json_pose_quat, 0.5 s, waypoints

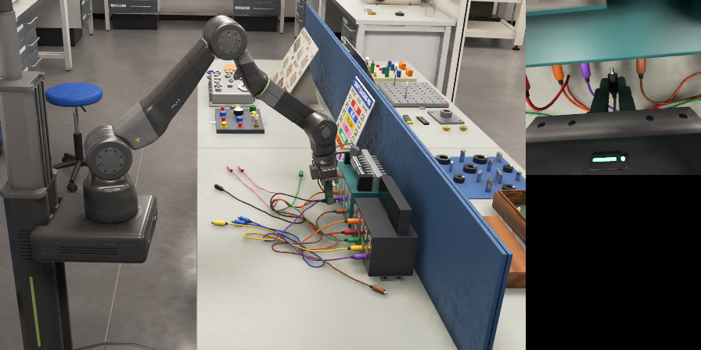R 677 108 912, 18 2 -98, 8 -100 -1, 12. Base. Camera 420 -1662 1786, 3 91 -41, 100 -2 3
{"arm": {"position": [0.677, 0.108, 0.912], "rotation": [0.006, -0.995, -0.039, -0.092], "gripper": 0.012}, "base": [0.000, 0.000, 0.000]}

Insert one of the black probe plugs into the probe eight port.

{"arm": {"position": [0.685, 0.108, 0.901], "rotation": [0.006, -0.995, -0.039, -0.094], "gripper": 0.000}}
